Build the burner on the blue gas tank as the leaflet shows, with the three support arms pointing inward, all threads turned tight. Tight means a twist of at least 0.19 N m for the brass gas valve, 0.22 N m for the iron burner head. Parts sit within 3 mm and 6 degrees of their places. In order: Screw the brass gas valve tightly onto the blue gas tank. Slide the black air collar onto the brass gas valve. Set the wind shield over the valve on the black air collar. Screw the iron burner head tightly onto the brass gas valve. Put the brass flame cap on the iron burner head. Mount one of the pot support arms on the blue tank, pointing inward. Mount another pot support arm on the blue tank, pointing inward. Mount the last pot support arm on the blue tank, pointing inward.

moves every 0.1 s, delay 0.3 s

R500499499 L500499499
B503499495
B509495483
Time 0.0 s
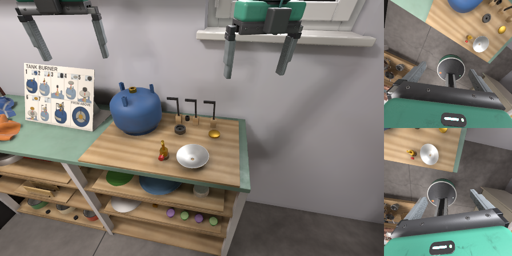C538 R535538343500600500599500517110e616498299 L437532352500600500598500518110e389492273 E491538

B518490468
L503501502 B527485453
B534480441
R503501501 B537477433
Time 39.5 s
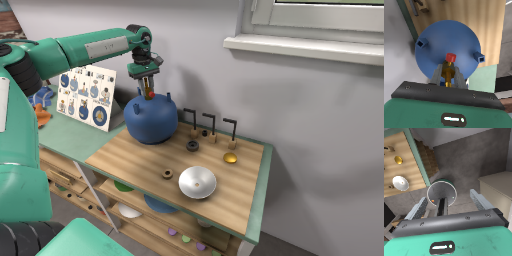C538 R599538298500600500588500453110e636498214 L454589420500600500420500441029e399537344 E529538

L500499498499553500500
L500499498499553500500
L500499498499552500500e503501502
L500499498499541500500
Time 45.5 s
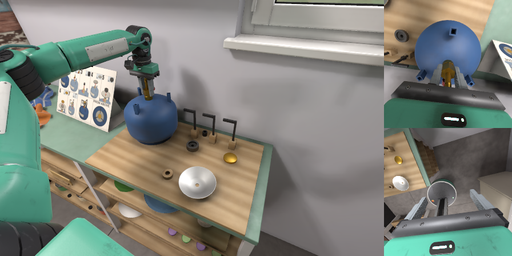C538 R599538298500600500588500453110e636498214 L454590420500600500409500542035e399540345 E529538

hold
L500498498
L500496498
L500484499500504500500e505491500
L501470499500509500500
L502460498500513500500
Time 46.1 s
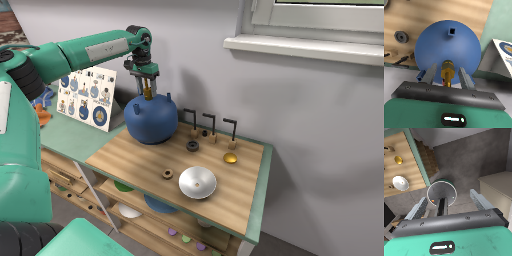C538 R599538298500600500588500453110e636498214 L454590420500600500410500544056e399540345 E529538

L502458498500515500500
L506465498500517500500
L510476498501518500500
L513486497501519500500
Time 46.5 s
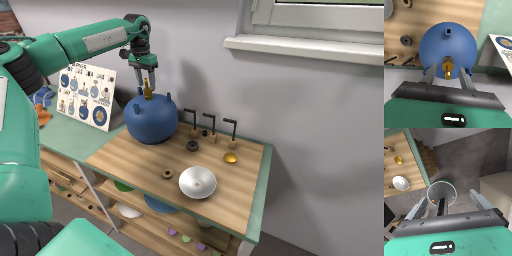C538 R599538298500600500588500453110e636498214 L454579420500600500416500554056e401535345 E529538

L515492497501519500500
L516496497501519500500
L516499497501519500500
L517501497501519500500
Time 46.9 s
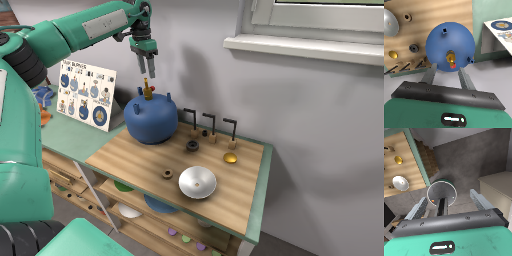C538 R599538298500600500588500453110e636498214 L458568420500600500433500574056e404532345 E529538

L518501496501520499500
L518500496501520499500e509497503
L516501497501519499500
L517500497501519499500
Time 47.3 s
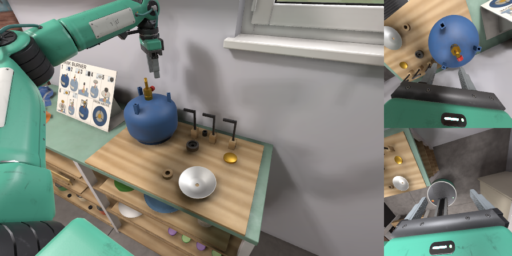C538 R599538298500600500588500453110e636498214 L466568419501600502461499592056e408532347 E529538

L518501496501519499500
L518501496501519499500
L517501497501519499500
L517500497500519499500
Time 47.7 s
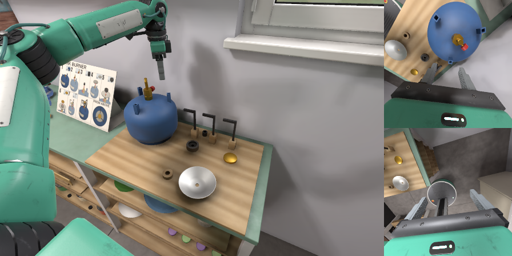C538 R599538298500600500588500453110e636498214 L472568419502600503485498599056e410531348 E529538

L517501496500519499500
L517501496501519499500
L517501496501519499500
L516501497500519499500
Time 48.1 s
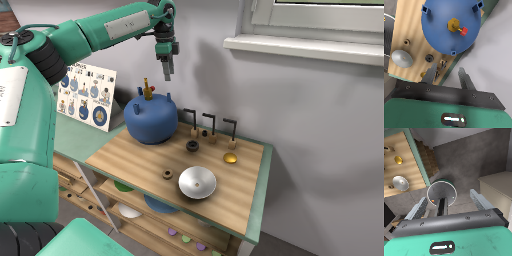C538 R599538298500600500588500453110e636498214 L480569418504600502514497599056e414532350 E529538

L516503497500520499500
L516503497500519499500e514499504
L516504496500519499497
L515504496500519499497
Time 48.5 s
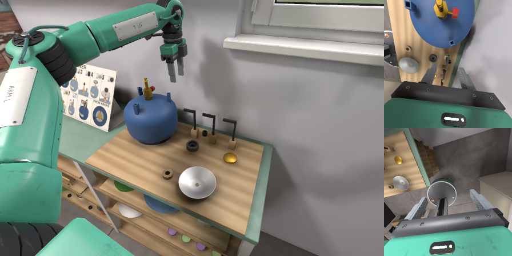C538 R599538298500600500588500453110e636498214 L487570417506600501542496591056e418533352 E529538

L514506497500519499500
L514507497500520498500
L513508498500519498500
L512509498500519499500
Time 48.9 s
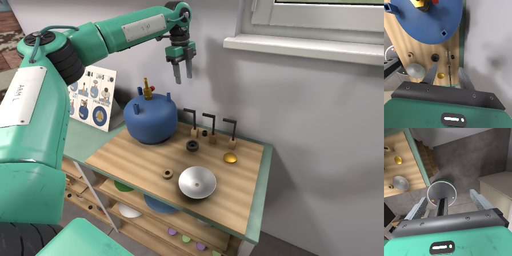C538 R599538298500600500588500453110e635498214 L494572416508600499566495575053e422533353 E529538

L512510497500519499496
L511511497500519499500
L510513498500519499500
L509513498500519499500
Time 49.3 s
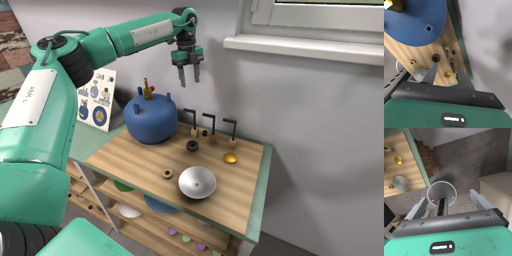C538 R599538298500600500588500453110e636498214 L500576415509600496585494552053e426535355 E529538

L509514498499519500495
L509515498499519500500
L509517499500519499497
L508517499500519499500
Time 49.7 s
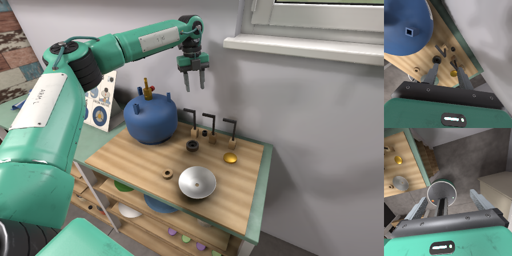C538 R599538298500600500588500453110e636498214 L504582415509599494596493526049e430539357 E529538

L507518498500519499497e513507504
L507519498499520500500
L508520499499520500497
L510526499500518499500
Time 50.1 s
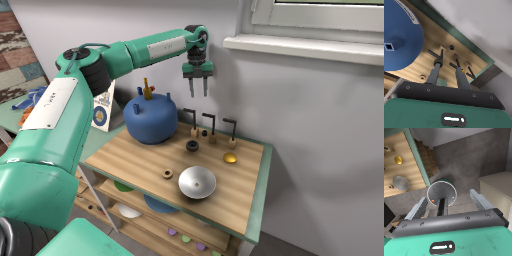C538 R599538298500600500588500453110e635498213 L508589415507599490600492498041e435543358 E529538

L510532500500517499500
L508536500500511500500
L507537500500505500500
L505535500
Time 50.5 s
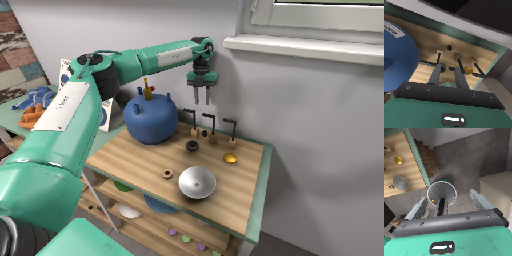C538 R599538298500600500588500453110e635498214 L512601415504599487594491466035e441549360 E529538

L505533500
L503530500
L502525500
L501514500
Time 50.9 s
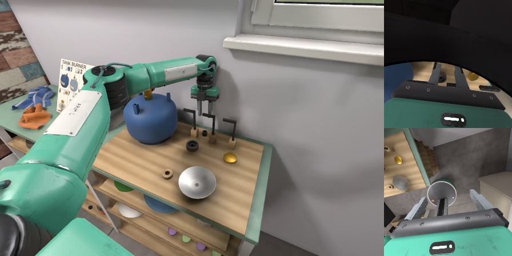C538 R599538298500600500588500453110e635498213 L515615415503599487591491459035e443555361 E529538

hold
hold
hold
hold
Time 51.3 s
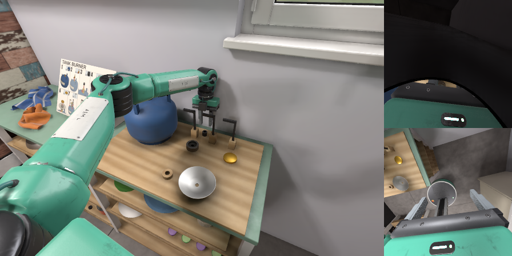C538 R599538298500600500588500453110e635498213 L516626416503599487591491459035e446560361 E529538

L499499499
hold
hold
L499499499
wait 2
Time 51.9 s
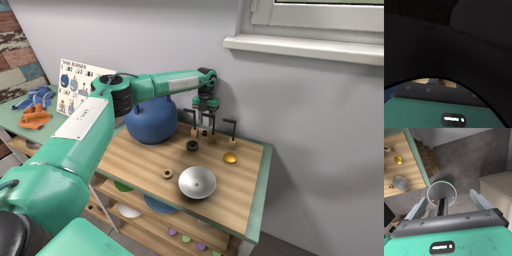C538 R599538298500600500588500453110e635498213 L516626416503599487591491459035e445560361 E529538

hold
L498508498
L498518497
L498522498500501500500e505508500
L499521498
L500519498
L500517498
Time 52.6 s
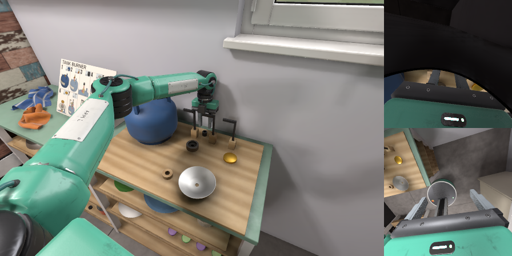C538 R599538298500600500588500453110e635498214 L516630416503599487591492459035e445562361 E529538

L500509499
hold
hold
L500498498500500500465
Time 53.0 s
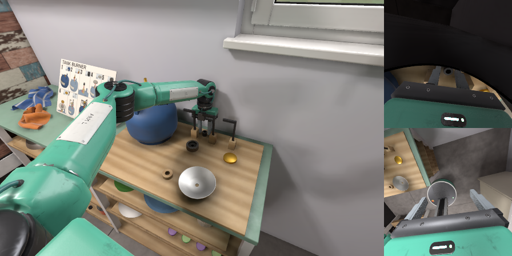C538 R599538298500600500588500453110e635498213 L516639415503599487591491459035e446565361 E529538

hold
hold
hold
hold
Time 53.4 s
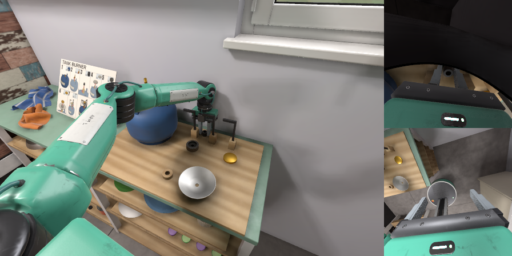C538 R599538298500600500588500453110e635498213 L516640415503599487591491459023e446566361 E529538

hold
L499486500
L499473500
L499464501
L498461500
L496456500
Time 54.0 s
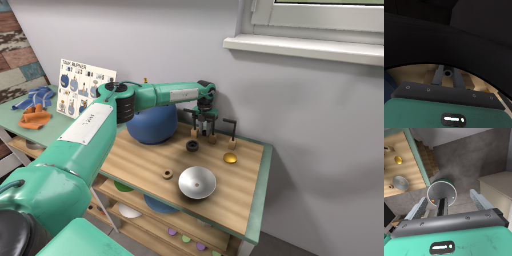C538 R599538298500600500588500453110e635498213 L516638415503599486591492459023e446565361 E529538

L495453499
L493449498
L492446497
L487447498501499501500
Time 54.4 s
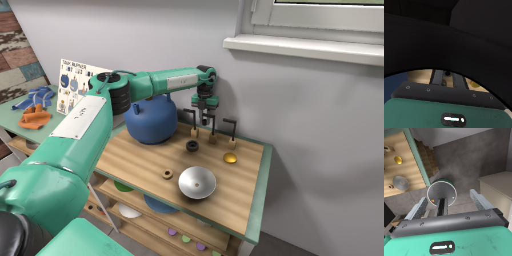C538 R599538298500600500588500453110e635498213 L515621416503599487591491459023e444557361 E529538

L482448499501498502500e493474495
L477449500502498503500
L474451501502497504500
L471453501502497504500
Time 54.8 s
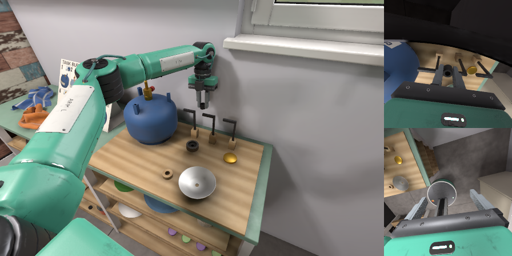C538 R599538298500600500588500453110e635498213 L511599415503599487591492459023e440548360 E529538

L467456502502497504500
L462462504502496504500
L457469505501496503500
L452478507501496502500
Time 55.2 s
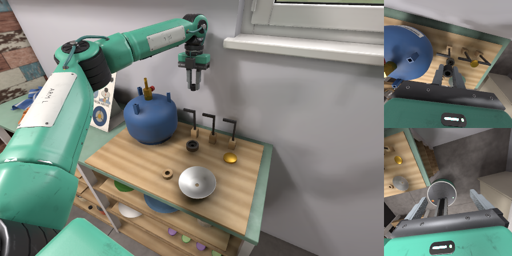C538 R599538298500600500588500453110e635498214 L500578416499599490593497463023e435537357 E529538

L448487509501495502500
L447495509500496501500e477499493
L449500508500496500500
L457500507500496500500
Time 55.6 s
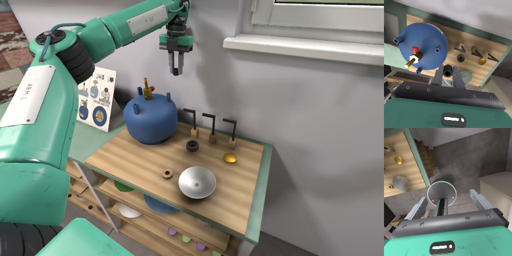C538 R599538298500600500588500453110e635498214 L482565418495600492595502468023e426532354 E529538

L468500505
L483500502500499501500
hold
hold
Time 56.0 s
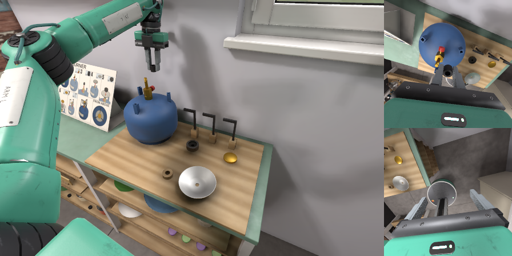C538 R599537298500600500588500453110e636498214 L461564422495600492597502474023e415532351 E529538

hold
hold
hold
hold
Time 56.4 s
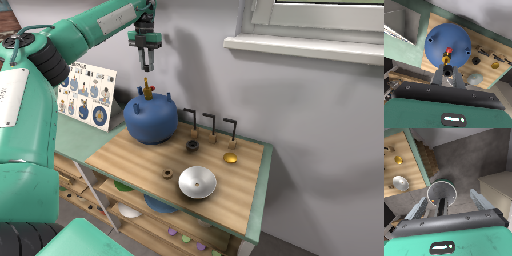C538 R599537298500600500588500453110e636498214 L457564423495599491597503475023e414533350 E529538

L501498498
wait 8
L496504494501500499500
L492508491
L492508491
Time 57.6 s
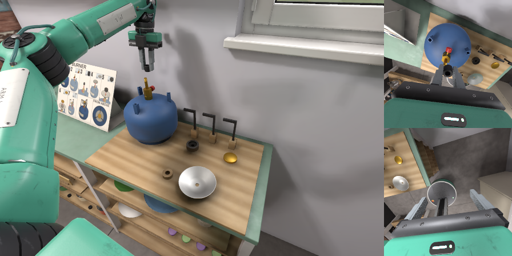C538 R599537298500600500588500453110e636498214 L457564423495599491597503475023e414533350 E529538

L495505494
L498504497
L500505498
L501505498
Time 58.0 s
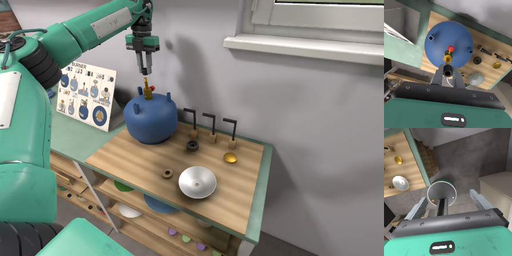C538 R599537298500600500588500453110e636498214 L455567421496600492597502475023e409535349 E529538

L500505498
L500504498
L500504498
L500504498500500500500
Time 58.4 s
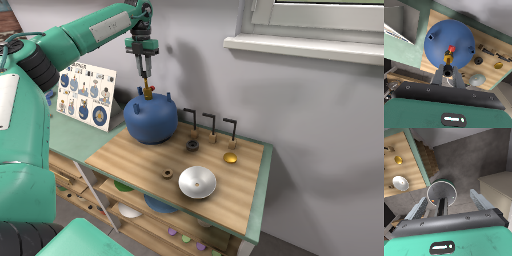C538 R599538298500600500588500453110e636498214 L454570420495600492597502475023e407536348 E529538

hold
hold
L500502500
L500501500
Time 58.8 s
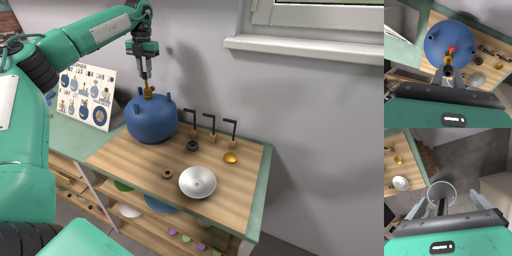C538 R599538298500600500588500453110e636498214 L454571421496600493597503475023e407537349 E529538

L499498500
L499497498
L499497497
L499498496
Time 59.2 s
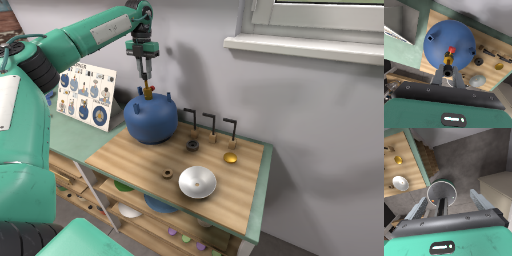C538 R599538298500600500588500453110e636498214 L454571421496600492597502475023e407537348 E529538

L500498496
L501498496500500500500
L502498497
hold
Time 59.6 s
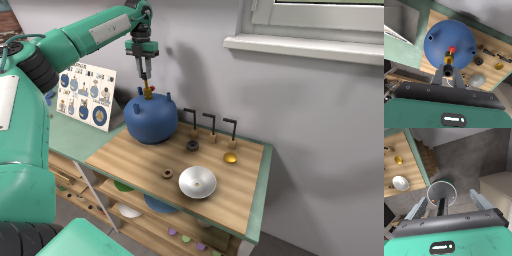C538 R599537298500600500588500453110e636498214 L454571420496600493597502475023e406537348 E529538

L502498498
L502498499
L501499500
L500499500
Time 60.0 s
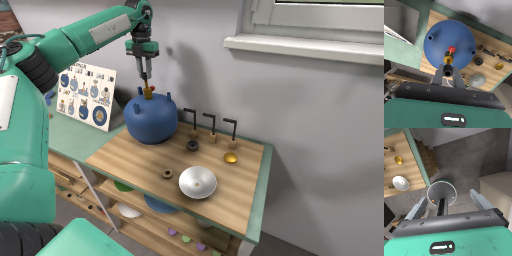C538 R599537298500600500588500453110e636498213 L454571420496600493597502475023e406537348 E529538

L499499499
L499500497
hold
L500500498
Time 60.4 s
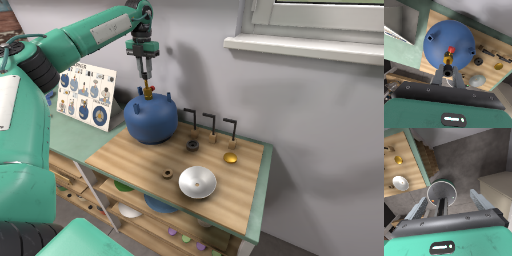C538 R599537298500600500588500453110e636498214 L454571421496600492597502475023e407537349 E529538

hold
hold
hold
L500510498
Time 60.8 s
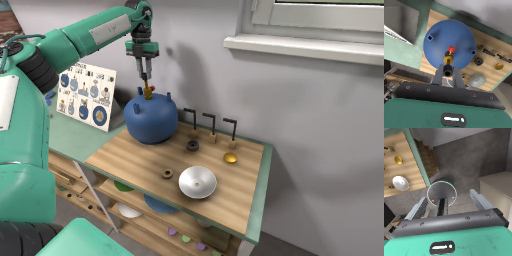C538 R599537298500600500588500453110e636498214 L454571420496600493597502475023e406537348 E529538

L500520498
L500523498
L501519498
L501510498
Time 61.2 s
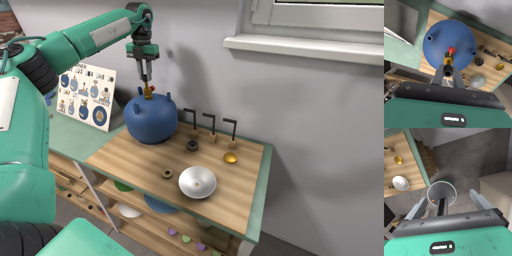C538 R599537298500600500588500453110e636498214 L454576420496600493597502475023e405539348 E529538

hold
hold
L501499498500500500518
hold
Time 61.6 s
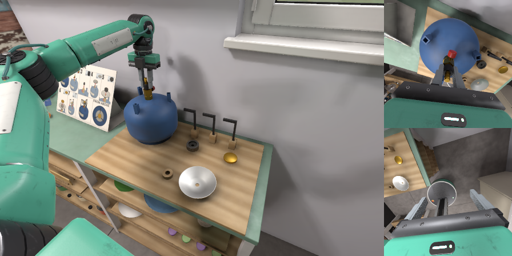C538 R599537298500600500588500453110e636498213 L454582420496600493597502475022e404541348 E529538

hold
L500498499
hold
hold
hold
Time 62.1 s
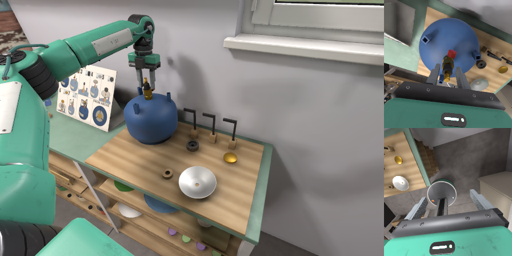C538 R599537298500600500588500453110e636498214 L454582420496600492597502475040e404541348 E529538

L501486499e506492501
L501473500e509487501
L502464498500500499500e509486500
L502466492500499497497
L501481475499497494500
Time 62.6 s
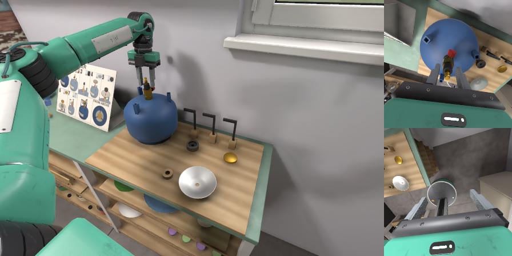C538 R599537298500600500588500453110e636498213 L454578420496600492597502475040e405540348 E529538

L501497459499496490500
L502512452498495488500
L506521452498495487495
L510528453498495486500
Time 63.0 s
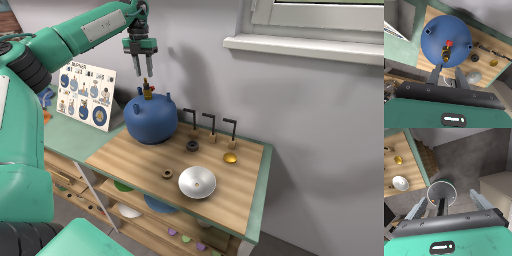C538 R599538298500600500588500453110e635498214 L455568414503600492597496478037e403537346 E529538

L512531454498495486500
L514532456499495486500
L515533458499495486496
L515534459499495486500
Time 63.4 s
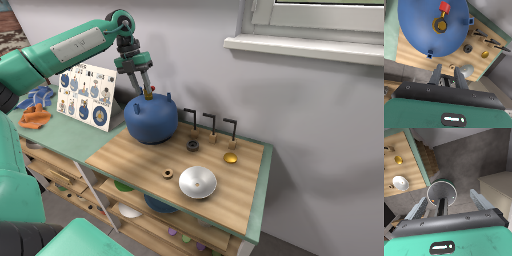C538 R599538298500600500588500453110e636498214 L458578394522597491596477485032e385546336 E529538

L516534461499494486500
L517535462499494486500
L517536463500495486495
L517535464501495486500
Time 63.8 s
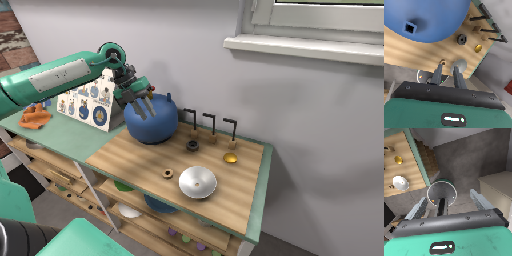C538 R599538298500600500588500453110e636498214 L465592377542591493590458492028e372556325 E529538

L518536464501494486500
L519536464500494486500
L519536465501494487496
L518535466501494487500
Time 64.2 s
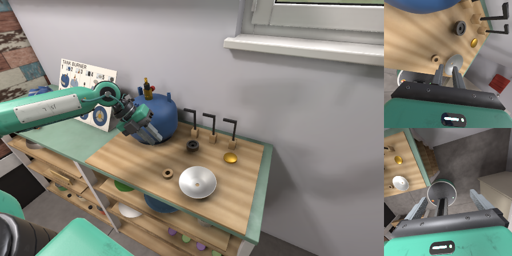C538 R599538299500600500588500453110e636498214 L472608363559580498580441499023e363562313 E529538

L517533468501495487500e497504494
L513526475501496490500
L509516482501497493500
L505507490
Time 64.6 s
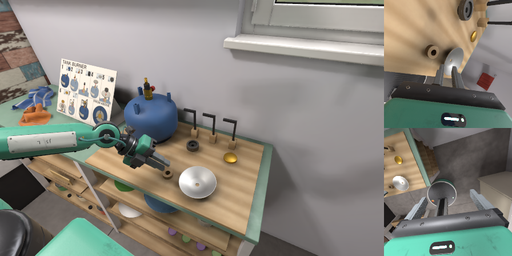C538 R599538299500600500588500453110e636498214 L480623349574567505567426505019e359563306 E529538

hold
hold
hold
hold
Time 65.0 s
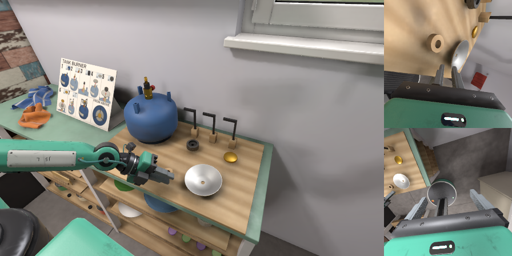C538 R599537299500600500588500453110e636498214 L483629342579561508560420506019e359563305 E529538

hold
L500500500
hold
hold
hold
